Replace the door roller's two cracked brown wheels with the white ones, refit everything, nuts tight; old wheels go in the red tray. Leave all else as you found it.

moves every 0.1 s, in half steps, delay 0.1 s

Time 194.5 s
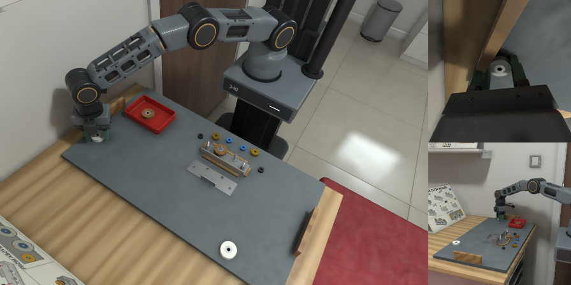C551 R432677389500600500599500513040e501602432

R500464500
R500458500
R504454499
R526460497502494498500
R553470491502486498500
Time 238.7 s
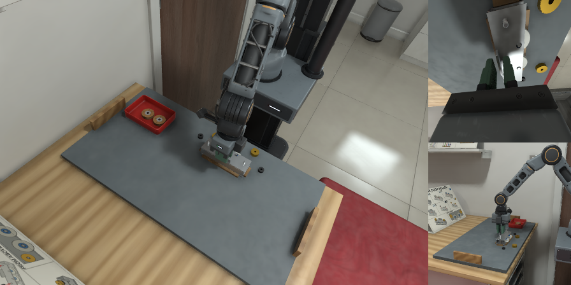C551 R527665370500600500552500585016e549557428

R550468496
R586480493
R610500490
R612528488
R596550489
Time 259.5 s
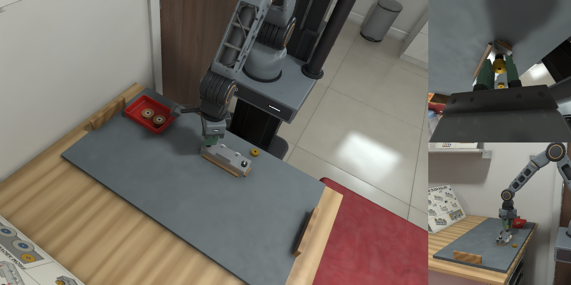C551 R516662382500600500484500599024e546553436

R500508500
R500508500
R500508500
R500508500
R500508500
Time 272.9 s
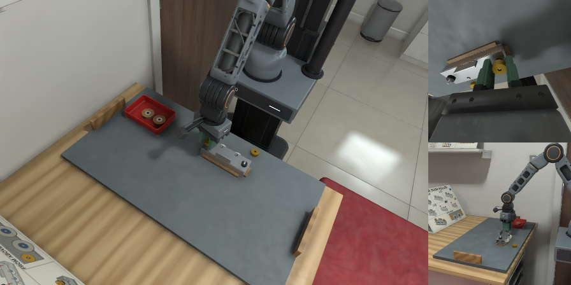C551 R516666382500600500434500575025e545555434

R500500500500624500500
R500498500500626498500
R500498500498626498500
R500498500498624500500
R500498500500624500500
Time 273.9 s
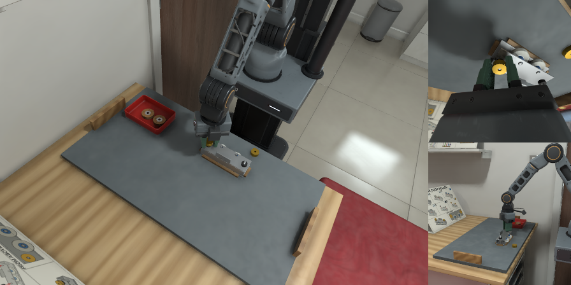C551 R516666382500600500600500506025e545555434

R500498500500626500500
R500500500498626500500
R500500500498626500500
R500500500498626500500
R500498500500624500500
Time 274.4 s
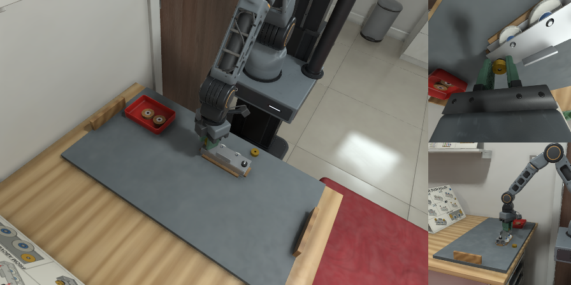C551 R516666382500600500548500412025e545555434

R500498500500624500500
R500498498498624500500
R500498500498626500500
R500498500498626500500
R500498500498626498500
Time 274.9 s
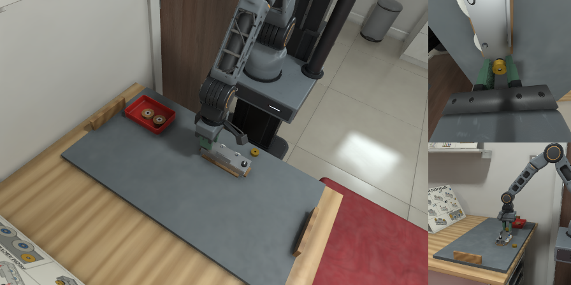C551 R516666382500600501442500419025e545555434

R500498500498626498500
R500498500500626500500
R500498500500616500510
R500498500498574500506
hold
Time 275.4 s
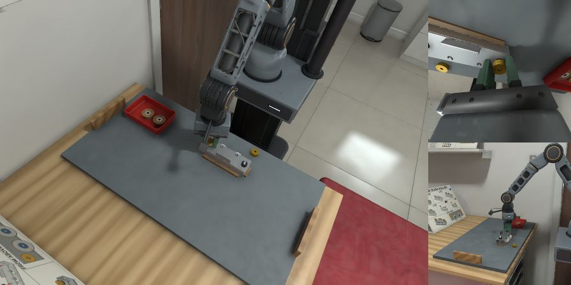C551 R516666382500600501401500515025e545555434

hold
R500502500500492500500
R500502500502454500500
R500500500502414500500
R500500500500392500500
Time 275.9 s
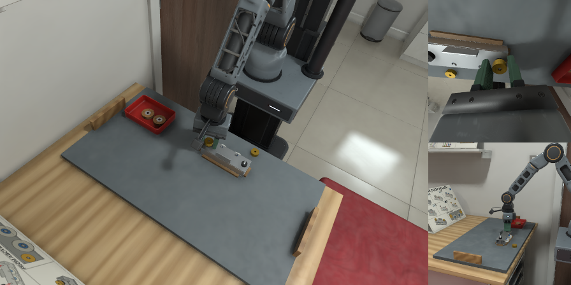C551 R516666382500600500401500516031e545555434

R500500500500386500500
R500500500500388500500
R500500500500386500500
R500500500500388500500
R500500500500388502500
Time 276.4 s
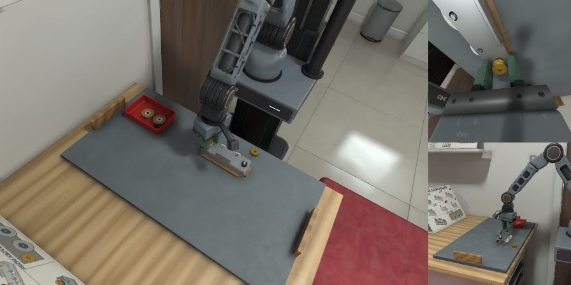C551 R516666382500600500433500425031e545555434

R500500500500386502500
R500500500502388500500
R500498500502386500500
R500500500500388500500
R500500500500388500500
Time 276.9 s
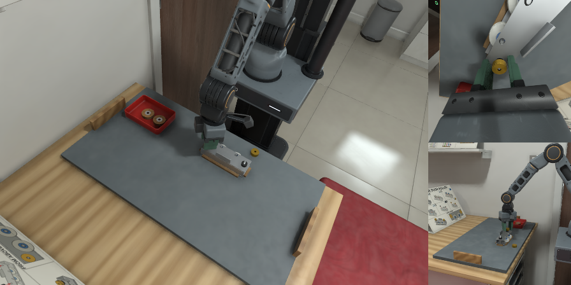C551 R516666382500600500529500404031e545555434

R500500500500388500500
R500500500500388502500
R500500500500386502500
R500500500500386500500
R500500500502394500469
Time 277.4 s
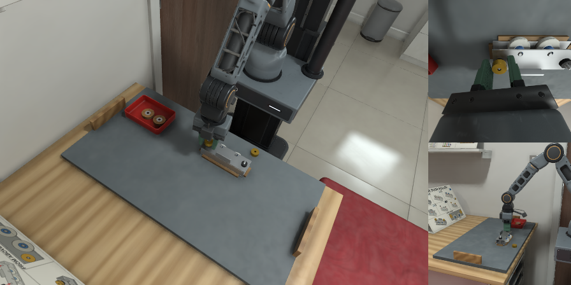C551 R516666382500600500596500474031e545555434

R500500500500434500500
R500500500500472500500
hold
hold
hold
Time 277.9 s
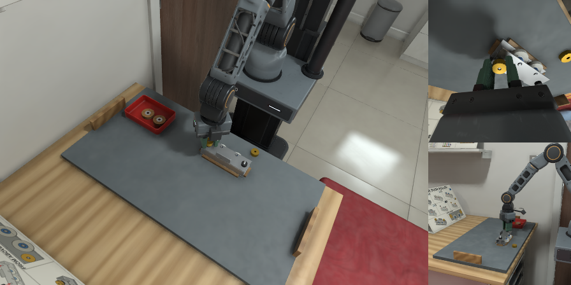C551 R516666382500600500597500525024e545555434

R500500500500546500500
R500500500500592500500
R500500500500612500500
R500500500500612500500
R500500500500612500500
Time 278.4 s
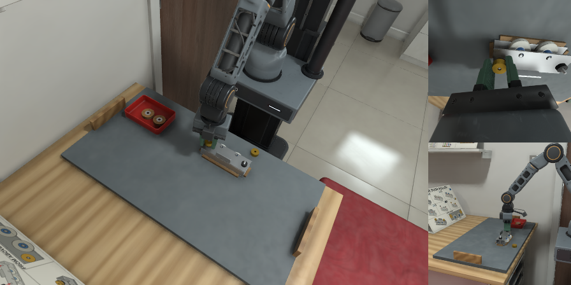C551 R516666382500600500593500464024e545555434

R500500500500612500500
R502500500500612500500
R502498500498612500500
R502498500498612498500
R502500500498614498500
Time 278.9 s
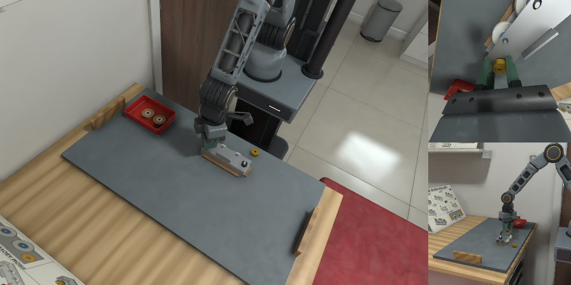C551 R516666382499600500519500402024e545555434

R502500498498612498500
R502498498498612500500
R502498498498612500500
R500498498498614500500
R500500498498614498500
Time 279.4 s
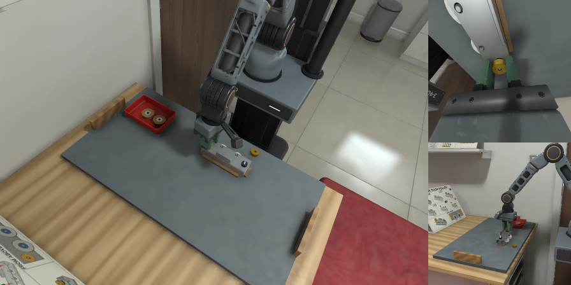C551 R516666382500600501427500431025e545555434

R500500498498608500500
R500498500500572500500
R500498500500528500500
hold
hold
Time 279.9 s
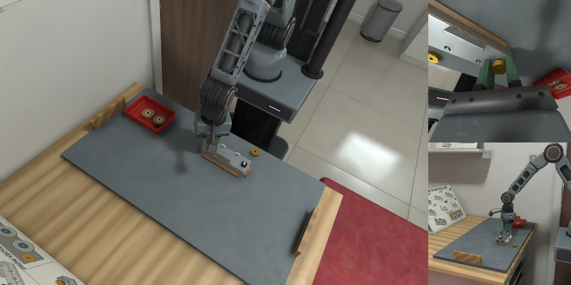C551 R516666382500600500401500485024e545555434

hold
hold
hold
hold
hold
R500498502500502500510
R500498502500502500509
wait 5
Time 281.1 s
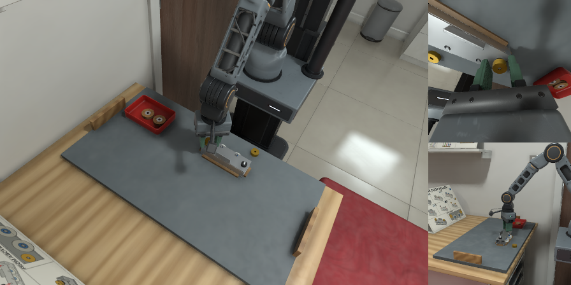C551 R517666382500600500401500486033e545555434

hold
hold
hold
R500500498
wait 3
R500496500
R500490500
R500482500
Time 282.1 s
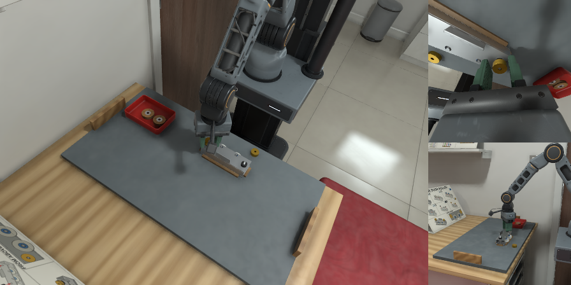C551 R517666382500600500401500486033e545555434

R502478500500496500504
R516474501500478500500
R537472501500454500500
R569478500500424500500
R596492501500402500500
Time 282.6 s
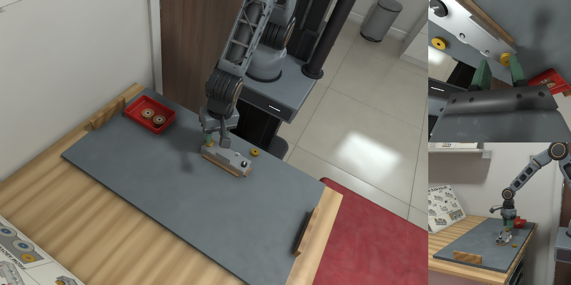C551 R522659382500600500407500464037e548552437

R613508502500390500500
R613522502500390500500
R602540502502388500500
R586552501502392500500
R555552501500412500500
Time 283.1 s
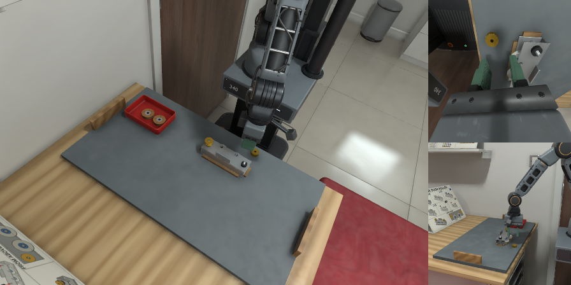C551 R549665383499600500478500402037e559549438

R527542503500436498500
R508524500500466498500
hold
hold
hold
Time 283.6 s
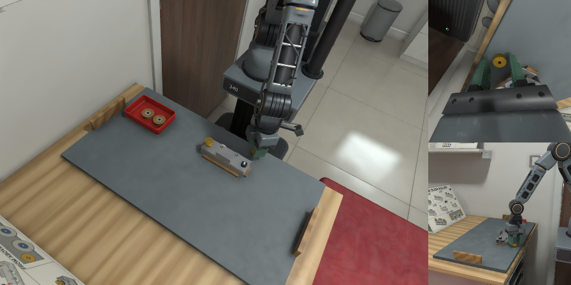C551 R554672383500600500518500402037e561552432

hold
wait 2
R498514500
R498528500
R498528500
R498518500
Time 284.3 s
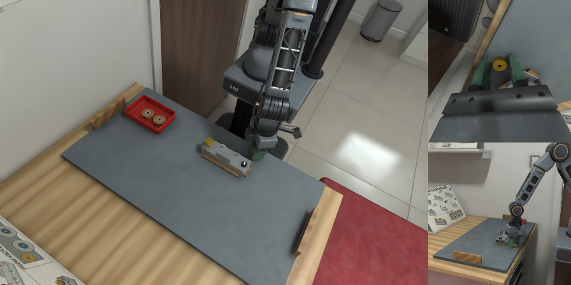C551 R554675383500600500517500401037e560554430

R498508500
R500504500
hold
R500500500500500500463
hold
hold
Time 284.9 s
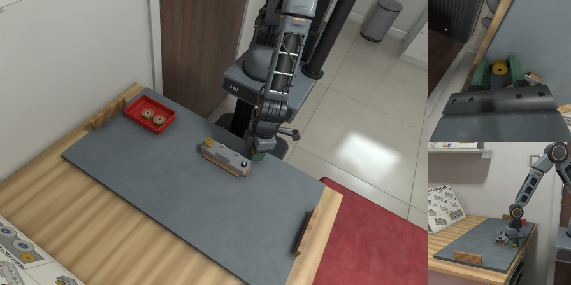C551 R554677383500600500517500401037e560555428

hold
hold
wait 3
R500496500
R500492500500496500500
R500484500500476500500
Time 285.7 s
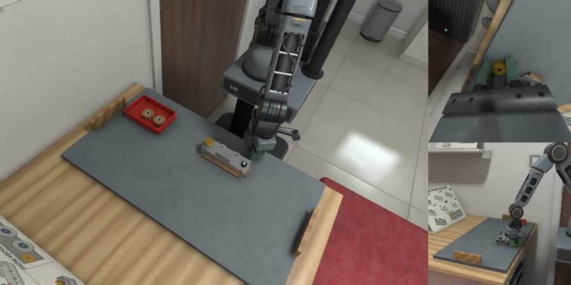C551 R554677383500600500517500401025e560555428

R497476496500450500500
R492462489500420500500
R485450478500398502500
R474446460500386502500
R465450446500382502500
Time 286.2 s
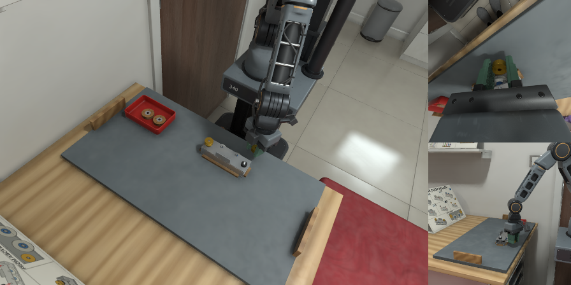C551 R552669381500600500565500424025e560552433

R461466440502382500500
R463480446502386500500
R474498460500406502500
R483508477498430502500
R494508489498462500500
